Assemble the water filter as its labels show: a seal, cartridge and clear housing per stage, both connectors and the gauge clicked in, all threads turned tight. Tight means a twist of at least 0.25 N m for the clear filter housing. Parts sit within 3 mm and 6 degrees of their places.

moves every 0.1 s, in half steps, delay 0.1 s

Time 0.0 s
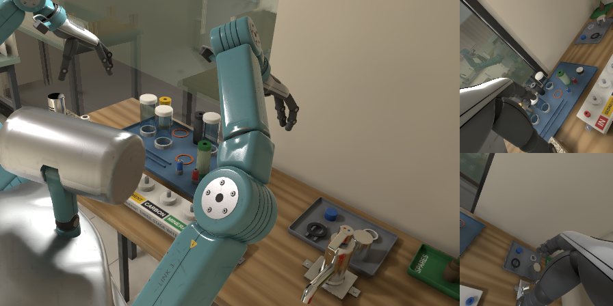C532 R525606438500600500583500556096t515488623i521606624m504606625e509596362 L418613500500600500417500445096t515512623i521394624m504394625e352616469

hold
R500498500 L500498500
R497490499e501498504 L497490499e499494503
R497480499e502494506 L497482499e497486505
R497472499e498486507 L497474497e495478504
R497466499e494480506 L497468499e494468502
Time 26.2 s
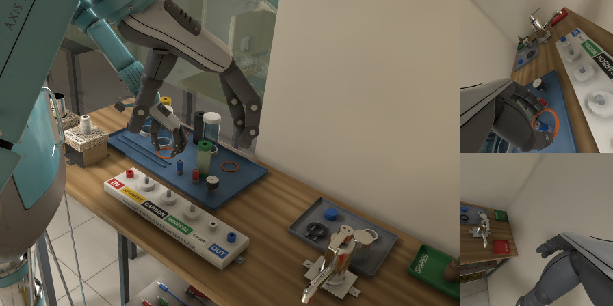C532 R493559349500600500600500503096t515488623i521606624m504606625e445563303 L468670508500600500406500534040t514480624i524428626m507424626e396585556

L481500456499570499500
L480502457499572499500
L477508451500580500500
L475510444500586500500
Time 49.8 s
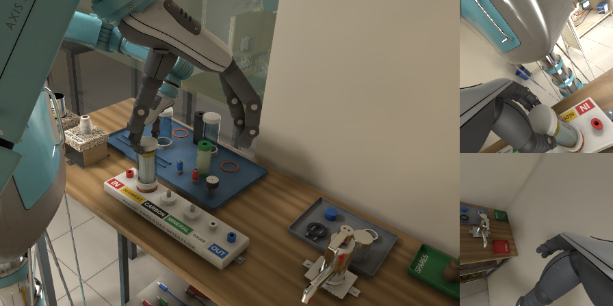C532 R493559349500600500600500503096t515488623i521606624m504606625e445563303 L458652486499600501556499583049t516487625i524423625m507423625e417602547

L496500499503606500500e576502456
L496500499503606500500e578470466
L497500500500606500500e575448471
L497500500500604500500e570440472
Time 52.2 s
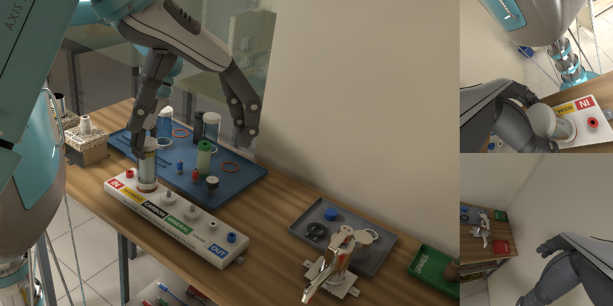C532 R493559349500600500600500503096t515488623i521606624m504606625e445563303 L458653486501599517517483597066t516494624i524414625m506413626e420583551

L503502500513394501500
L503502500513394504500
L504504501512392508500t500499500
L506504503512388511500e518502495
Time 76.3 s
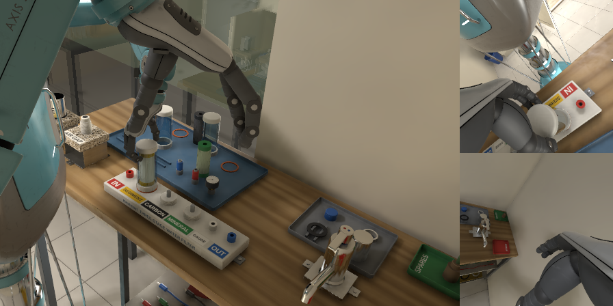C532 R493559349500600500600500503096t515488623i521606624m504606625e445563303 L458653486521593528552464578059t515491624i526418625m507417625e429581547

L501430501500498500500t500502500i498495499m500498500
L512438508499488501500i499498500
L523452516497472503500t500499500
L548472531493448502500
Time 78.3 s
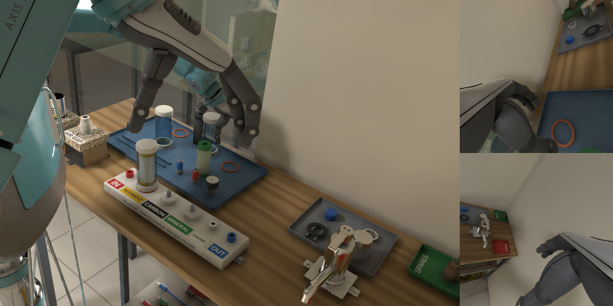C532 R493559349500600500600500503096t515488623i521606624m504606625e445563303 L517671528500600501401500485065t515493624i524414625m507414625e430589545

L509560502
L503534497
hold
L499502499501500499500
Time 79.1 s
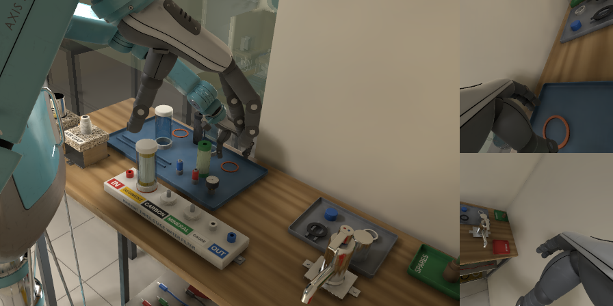C532 R493559349500600500600500503096t515488623i521606624m504606625e445563303 L518681529501600501402502479065t515493624i524414625m507414625e433596540

L490520502t500497500i500502500m500501500
L496526502m500501500
L500530500
L500528500t500503500
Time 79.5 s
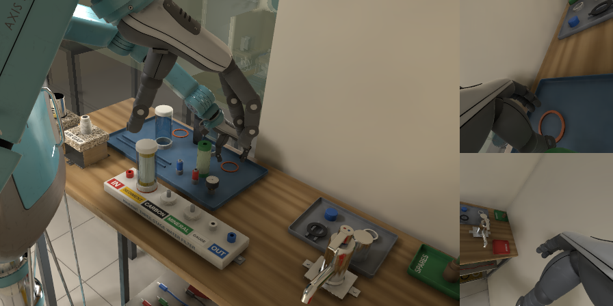C532 R493559349500600500600500503096t515488623i521606624m504606625e445563303 L517686529501600501402502479057t515488624i524417625m507416625e433598540

L499526499
L500520500
L500514500
hold
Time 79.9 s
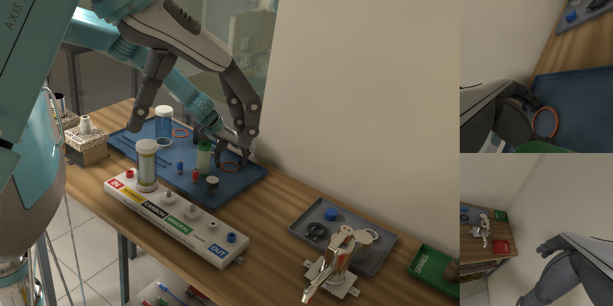C532 R493559349500600500600500503096t515488623i521606624m504606625e445563303 L517691529502600501402502479059t515490624i524416625m507416625e434601538

hold
hold
L500500500t500494500i500505500m500505500
L500498500
Li500505500
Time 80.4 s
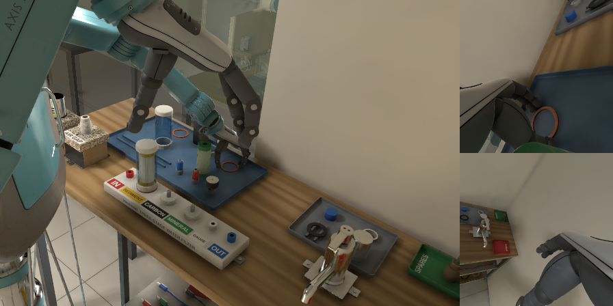C532 R493559349500600500600500503096t515488623i521606624m504606625e445563303 L517691529501600501402501479055t515488624i524418625m507418625e434602537

L500498500t500496500i500505500m500504500
Lt500496500i500505500m500504500
Li500505500m500504500
Lt500501500i500505500m500499500
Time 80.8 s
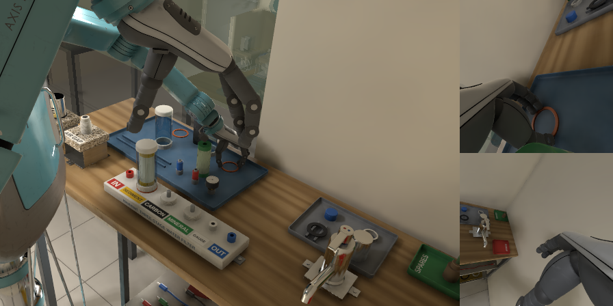C532 R493559349500600500600500503096t515488623i521606624m504606625e445563303 L517690529501600501402502479045t515484624i524424625m506423625e434601538

Li500505500
Li500505500
Lt500495500i500501500m500503500
Lt501487498i499504499m500507499
Lt502480496i499507498m500510498
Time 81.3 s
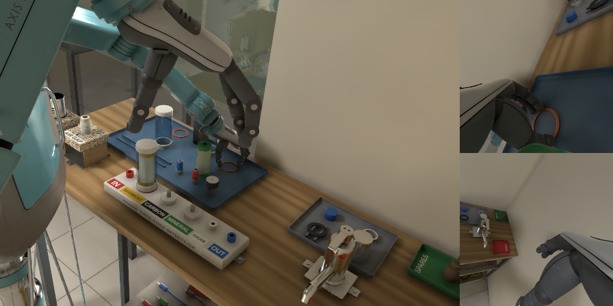C532 R493559349500600500600500503096t515488623i521606624m504606625e445563303 L517690529502600501402502479044t515485624i524429626m506422625e434601538

Lt502481496i499508498
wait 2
L500500500
L500498500
L500496500
L500492500
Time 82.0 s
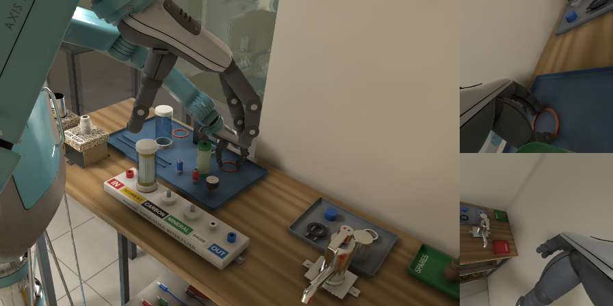C532 R493559349500600500600500503096t515488623i521606624m504606625e445563303 L517690529501600501402502479040t515481624i524428625m507425625e434601538

L500478500e500480508
L500458500
L500432500500502500500
L497414494500508500500
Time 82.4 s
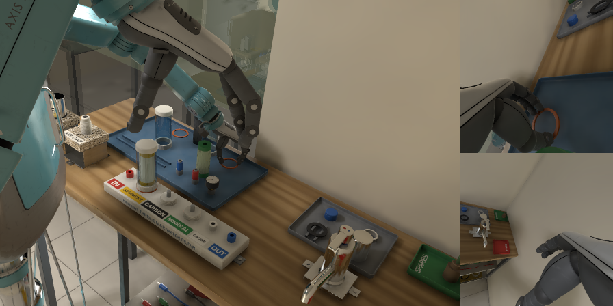C532 R493559349500600500600500503096t515488623i521606624m504606625e445563303 L517685529502600501402502479040t515481624i524428625m507425625e434598540

L489406485500518500500
L478410471499532501500
L466424455500554503500
L454440441500570503500
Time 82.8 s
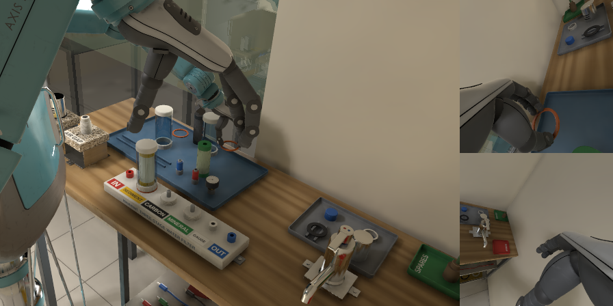C532 R493559349500600500600500503096t515488623i521606624m504606625e445563303 L515667525502600501400502492040t515481624i524428625m507425625e428588546

L448462433499580501500
L446480429499586501500
L444494425499590501500
L443504423499592501500
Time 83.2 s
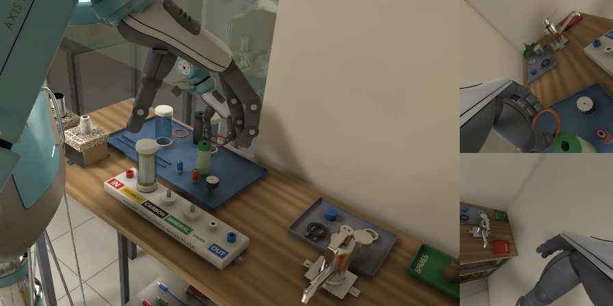C532 R493559349500600500600500503096t515488623i521606624m504606625e445563303 L504658512501600501411501545040t515481624i524428625m507425625e422582550

L441516422499592501500
L443524420499592501500e533518482
L443530420499592501500
L443534423500592503500
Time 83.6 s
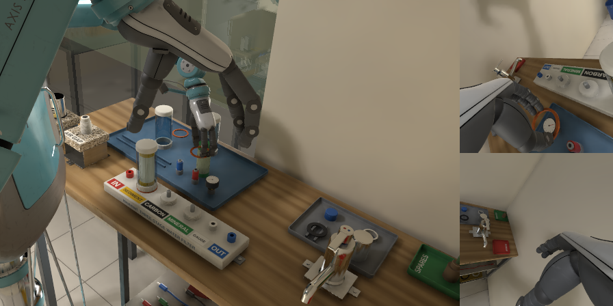C532 R493559349500600500600500503096t515488623i521606624m504606625e445563303 L492660496501600500457500590040t515481624i524428625m507425625e425585548

L442542425500590503500
L445546427500586500500
L452548437500574500500e552530452
L464546451500558500500e546524456
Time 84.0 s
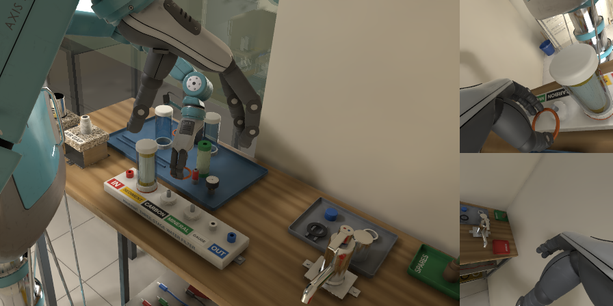C532 R493559349500600500600500503096t515488623i521606624m504606625e445563303 L480668480500600500520500598040t515481624i524428625m507425625e435592541

L480540471500534500500
L491534489500514500500
L497520497
L500508500
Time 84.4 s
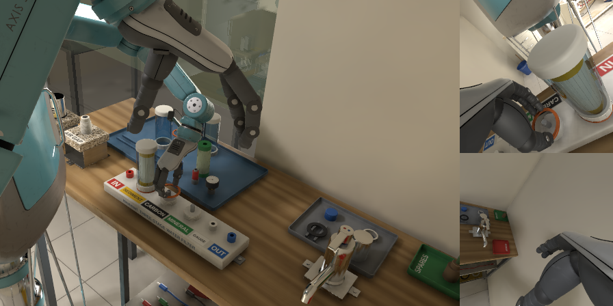C532 R493559349500600500600500503096t515488623i521606624m504606625e445563303 L475677473500600500547500588040t515481624i524428625m507425625e442596534

hold
hold
hold
L499502499
L498506496
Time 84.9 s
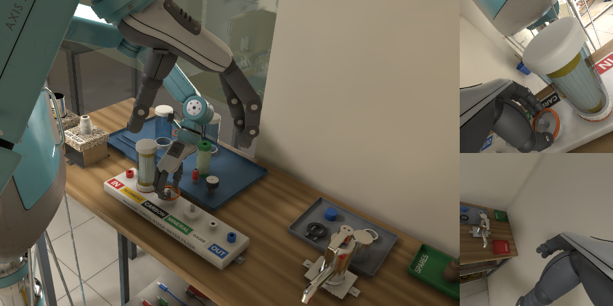C532 R493559349500600500600500503096t515488623i521606624m504606625e445563303 L475678473500600500547500588040t515481624i524428625m507425625e442597534

L498510496
L500512500
L500512500
L500512500
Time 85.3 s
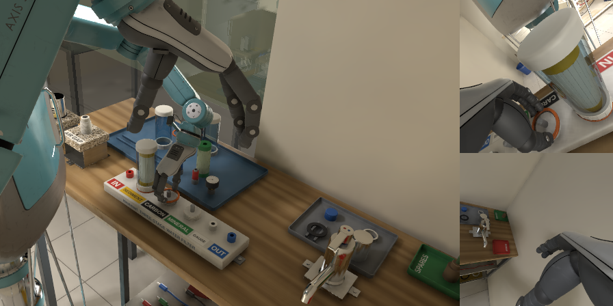C532 R493559349500600500600500503096t515488623i521606624m504606625e445563303 L475680473500600500547500588040t515481624i524428625m507425625e442598533

L500514500
L500518500
hold
L499514501501502501500
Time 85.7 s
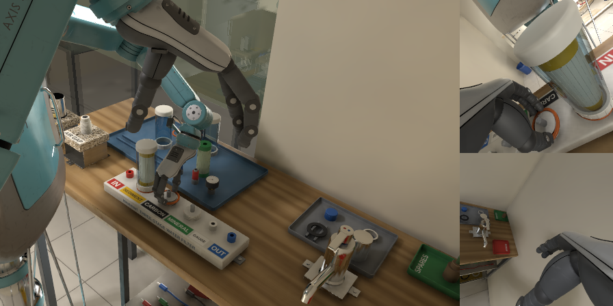C532 R492559349500600500600500503096t515488623i521606624m504606625e445563303 L475681473500600500547500589040t515481624i524428625m507425625e442599532

hold
hold
L499506504
L500498508t501486498i499505499m499506499
L500496508t501494500i499500500m500502500
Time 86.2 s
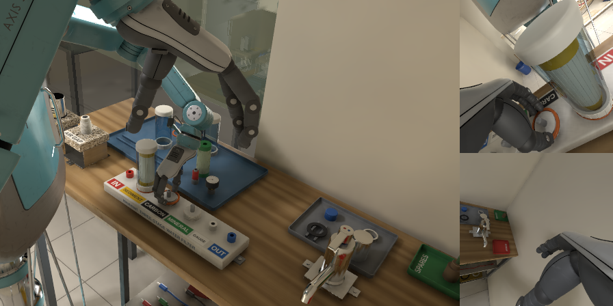C532 R493559349500600500600500503096t515488623i521606624m504606625e445563303 L475681473500600500547500588040t515481624i524428625m507425625e442599532

L500498506t500501500i500497500m500501500
L500506503t500503500m500499500
L500514500t500505500
L500520500
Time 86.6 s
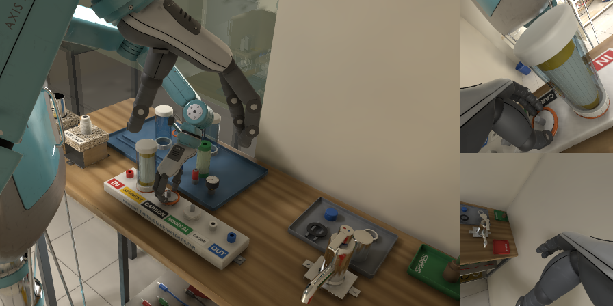C532 R493559349500600500600500503096t515488623i521606624m504606625e445563303 L475681474500600500547500588039t515480624i524427625m506425625e442599532

L500524500i500496501
L499530501t500502501
L499532501m500498501
L499528501i500498500
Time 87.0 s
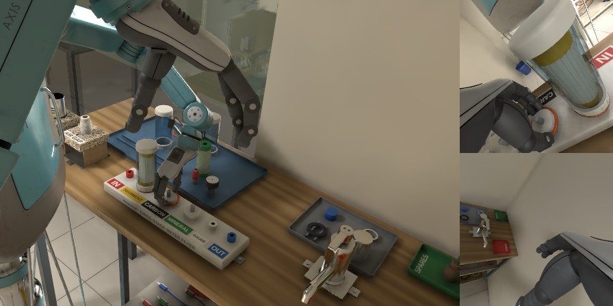C532 R492559349500600500600500503096t515488623i521606624m504606625e445563303 L475683473500600500547500588042t515482624i524424626m506425624e442600531

Lm500498502
L499520504m500497503
Lt499500500m500496503
Lm500495504
L499514504t499507500i500495500m500488504
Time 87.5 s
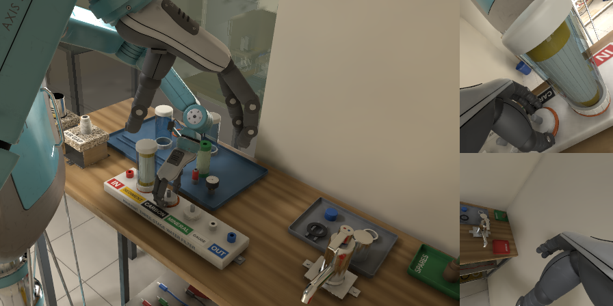C532 R492559349500600500600500503096t515488623i521606624m504606625e445563303 L475684473500600499547500588044t516483625i524422626m507426623e442601531

L499506504t499512500i500492500m500482504
L499502504t499513500m500479503
Lt500506500m500480502
L499492499t501500500m500497499
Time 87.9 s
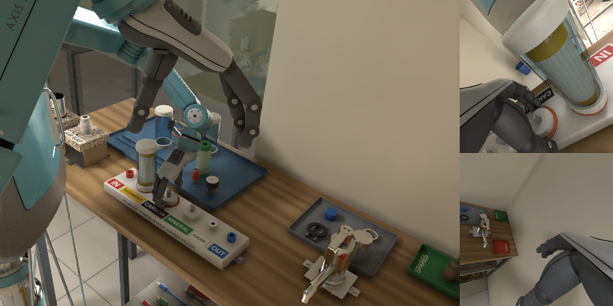C532 R493559349500600500600500503096t515488623i521606624m504606625e445563303 L475684474500600500547500588067t515494625i524415626m506410627e442601532

L500472500500498500500e499480510
L503452514500490500500t500498500m500507499e491464524
L507440534500474500500m500505499e472460542
L509436555500456500500m500504499
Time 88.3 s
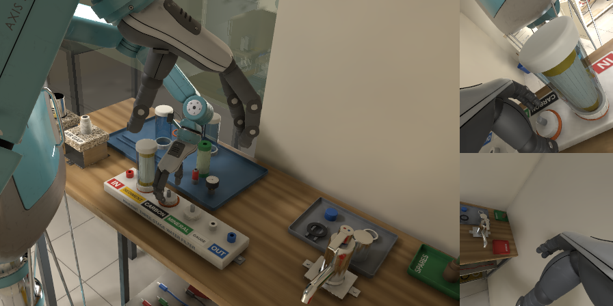C532 R493559349500600500600500503096t515488623i521606624m504606625e445563303 L475677476500600500543500590065t515493625i524415626m506411626e441597534

L512438576500442500500
L515444590500432500500
L515450596500426500500
L517456597500422500500
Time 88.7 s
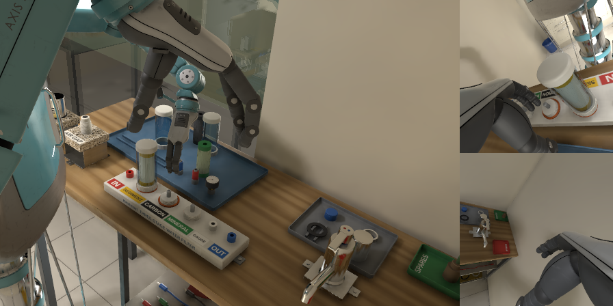C532 R493559349500600500600500503096t515488623i521606624m504606625e445563303 L478664492500600500500500600064t515493625i524414626m506414625e428588547

L517460600500420500500
L517464603500420500500
L517468603500420500500
L517472603500420500500
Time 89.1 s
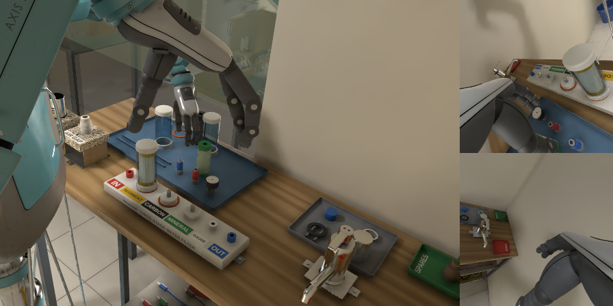C532 R493559349500600500600500503096t515488623i521606624m504606625e445563303 L481656513500600500445500584064t515493625i524414626m506414625e410581554

L519476604500418500500
L517482605500416500500
L517486605500416500500
L519494607500416500500
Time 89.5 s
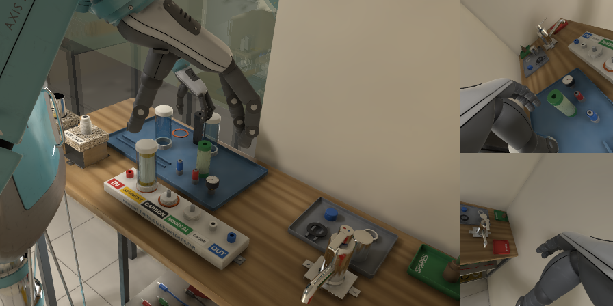C532 R493559349500600500600500503096t515488623i521606624m504606625e445563303 L485651535500600500408500538064t515493625i524414626m506414625e399577556

L519502607501414499500
L517514600501420499500
L515528587501432499500
L513542563500450500500
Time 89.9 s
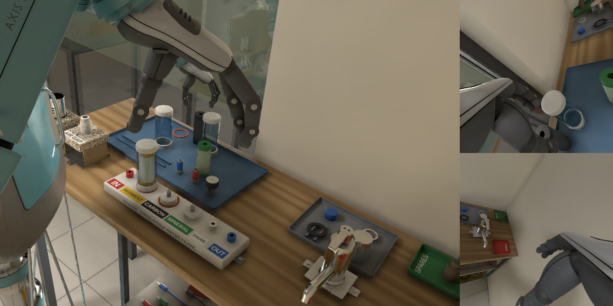C532 R493559349500600500600500503096t515488623i521606624m504606625e445563303 L489652556500600500402500481064t515493625i524414626m506414625e397576557

L507546536500470500500
L502536515501486501500
L500518503
hold
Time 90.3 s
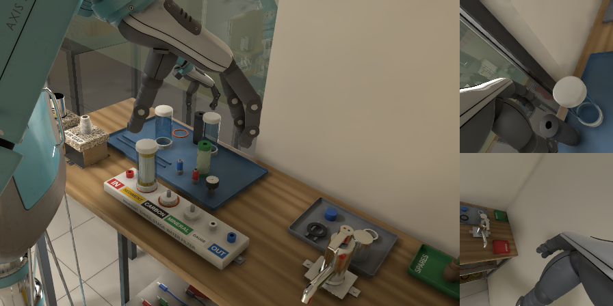C532 R493559349500600500600500503096t515488623i521606624m504606625e445563303 L490660563500600500407500463064t515493625i524414626m506414625e402579556

hold
hold
L500502500
L500510500t500496500i500505500m500505500
L500522500
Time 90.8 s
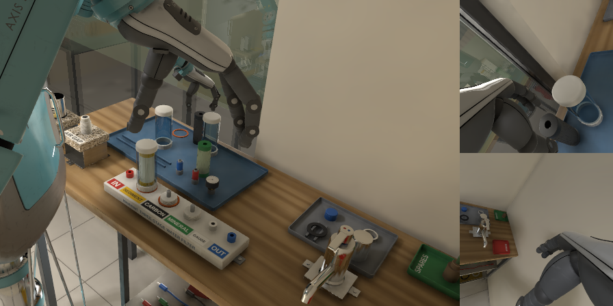C532 R493559349500600500600500503096t515488623i521606624m504606625e445563303 L490660563500600500407500463064t515493625i524415626m506414625e402579556

L500530500m500505500
L500530500t500496500i500505500m500505500
L499524499i500505500m500505500
L500516500t500496500i500505500m500505500
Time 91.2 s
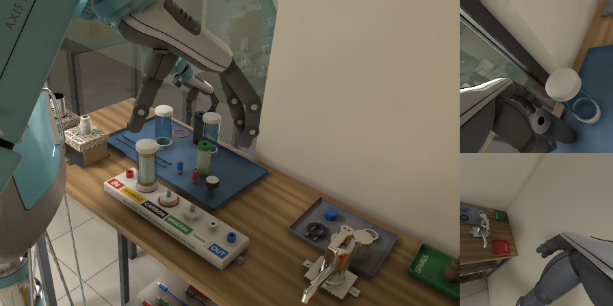C532 R493559349500600500600500503096t515488623i521606624m504606625e445563303 L490666563500600500407500463052t515488625i524421626m506421625e404581555

L500508500t500496500i500506500m500505500
Lt500496500i500506500m500505500
Lt500496500i500506500m500505500
L500500500t500495500i500506500m500505500
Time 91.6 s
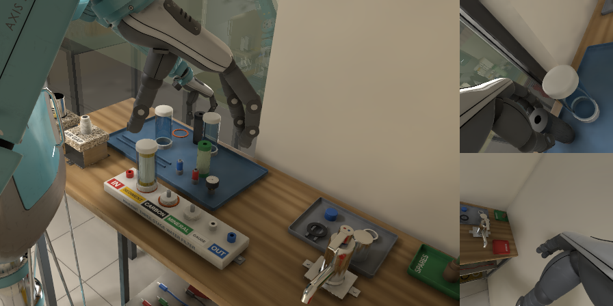C532 R493559349500600500600500503096t515488623i521606624m504606625e445563303 L490668563500600500407500463041t515484625i524428626m506427625e405582555

Lt500495500i500506500m500505500
Lt500500499i500501499m500505500
Lt500498499i500503499m500501500
Lt501487498i499507499m500503499
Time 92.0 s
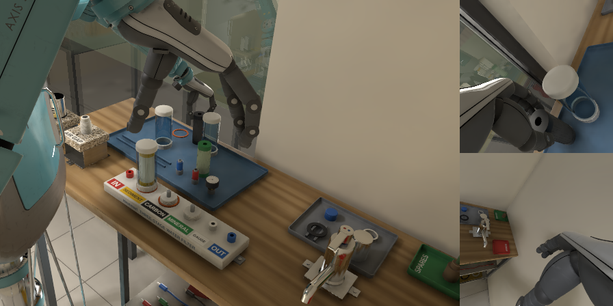C532 R493559349500600500600500503096t515488623i521606624m504606625e445563303 L490668563500600500407500463037t515483625i524431625m506432625e405582555

Lt502476495i498511498m500507497
L500496500t502471492i498514496m500511495
L500480500t502473493
L500456500t502473493i498516496m499512496
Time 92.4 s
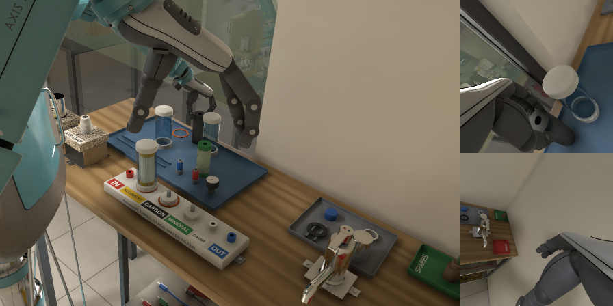C532 R493559349500600500600500503096t515488623i521606624m504606625e445563303 L490667563500600500407500463033t515479624i524432626m507432625e405582555

L500426500t503473493m499512496
L500402500i498515496
L500390500
L500390497
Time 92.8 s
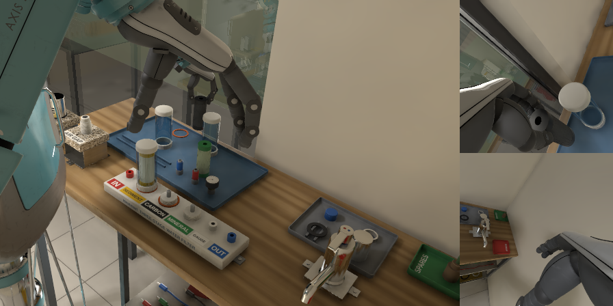C532 R493559349500600500600500503096t515488623i521606624m504606625e445563303 L490651563500600501407500463033t514480624i524432626m506432625e400578556

L498398490500506500500
L498410479500514500500
L494428456499528501500
L490446434499544501500
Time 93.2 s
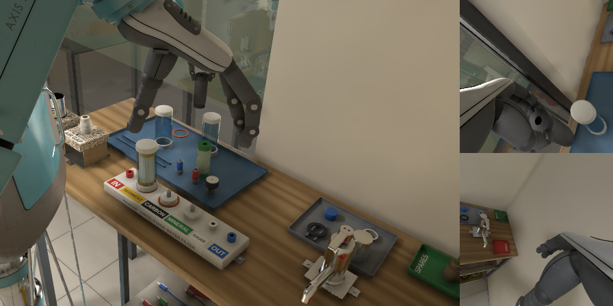C532 R493559349500600500600500503096t515488623i521606624m504606625e445563303 L490633561500600501406500467033t514480624i524432626m506432625e394573557

L485466413500560500500
L483482397500570500500
L481498390500574500500
L483510389497574500500
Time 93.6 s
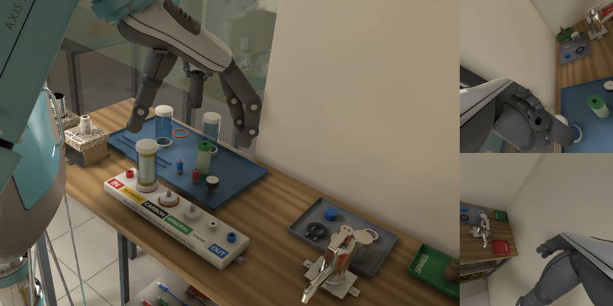C532 R493559349500600500600500503096t515488623i521606624m504606625e445563303 L486624541500600501401500513033t514480624i524432626m506432625e391572557

L483520389497574500500
L483526392499572501500
L481532393499572501500
L481534393499572501500
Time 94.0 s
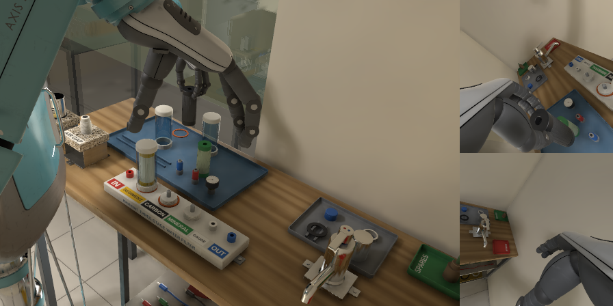C532 R493559349500600500600500503096t515488623i521606624m504606625e445563303 L482628518500600501421500561033t514480624i524432626m506432625e396573557

L483538395500570500500e565520492
L483540397500570500500e573522486
L484542399500568500500e577524481
L483546400500568500500t504472492i497516495
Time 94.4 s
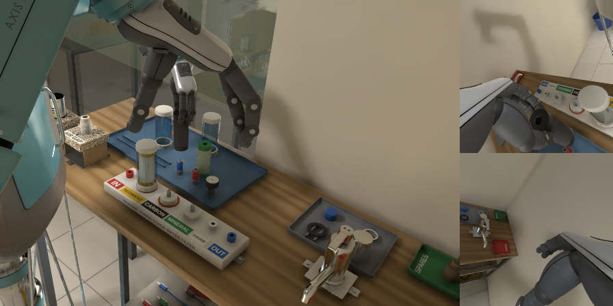C532 R493559349500600500600500503096t515488623i521606624m504606625e445563303 L479636496500600500461500592033t514480624i524432626m506432625e409578555

L485550404500564500500
L486552411499560501500
L489548433499544501500
L493538458500528500500
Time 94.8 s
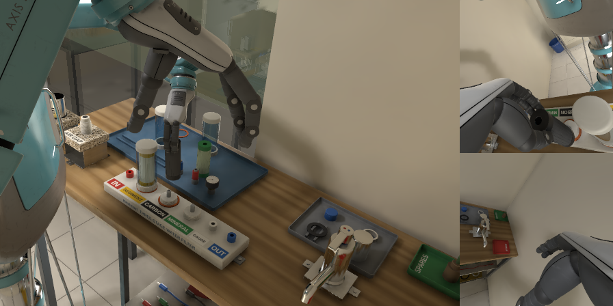C532 R493559349500600500600500503096t515488623i521606624m504606625e445563304 L476647477500600500505500600033t515480624i524432626m506432625e426585548

L495522482500514500500
hold
hold
hold
L501500499
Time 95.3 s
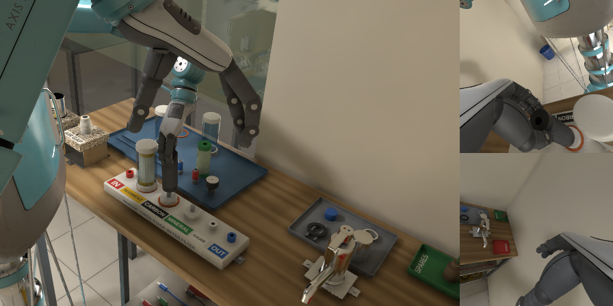C532 R493559349500600500600500503096t515488623i521606624m504606625e445563304 L475651473500600500514500599033t515480624i524432626m506432625e431588544

L503504497500498503500
L504506496500500506500
L503508494500500506500
L503510497
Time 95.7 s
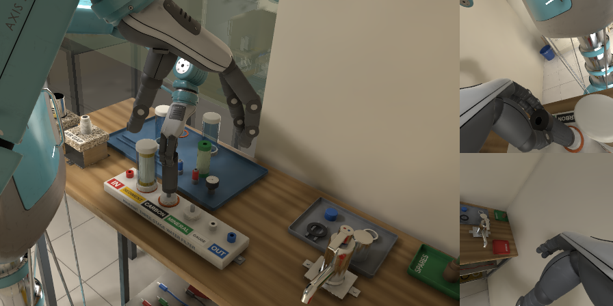C532 R493559349500600500600500503096t515488623i521606624m504606625e445563304 L475652473497600500514500599033t515480624i524432626m506432625e432589544

L500512500
L499512501
L499512501
L500512500
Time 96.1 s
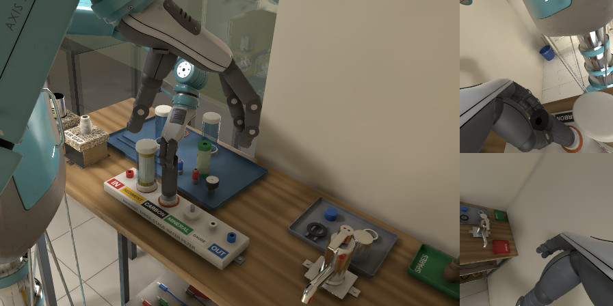C532 R493559349500600500600500503096t515488623i521606624m504606625e445563304 L475655473496600500514500599033t515480624i524432626m506432625e433590543

L500512500
L500510500
L500510500
L500512500
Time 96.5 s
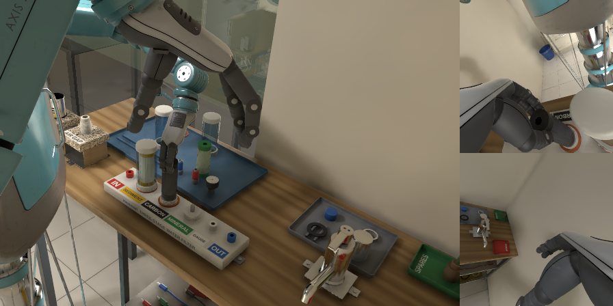C532 R493559349500600500600500503096t515488623i521606624m504606625e445563304 L475657473496600500514500599033t515480624i524432626m506432625e433591543

hold
L500504500
L500500500
hold
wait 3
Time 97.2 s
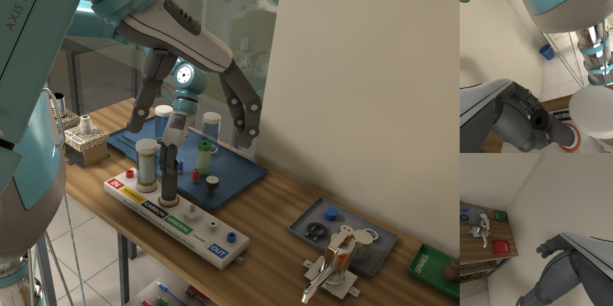C532 R493559349500600500600500503096t515488623i521606624m504606625e445563304 L475658473497600500514500599033t516480624i524432626m506433625e433592542

hold
L500500500t501484497i499509498m500506498
L500498500t500499500i500501500m500501500
Lt500501500i500499500m500499500
L500494500t500501500i500498500m500498500
L500476500t500501500i500498500m500498500
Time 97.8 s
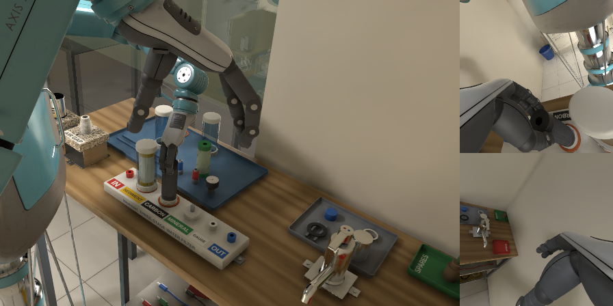C532 R493559349500600500600500503096t515488623i521606624m504606625e445563304 L475657473496600500514500599037t515482625i524431626m506431625e433592542

L500458500t500502500i500498500m500498500
L499456507500496500500t500507499i500491499m500492500
L498462517500490500500t500510499i500486499m500487500
L492472544500474500500t500514500i500483499m500483500
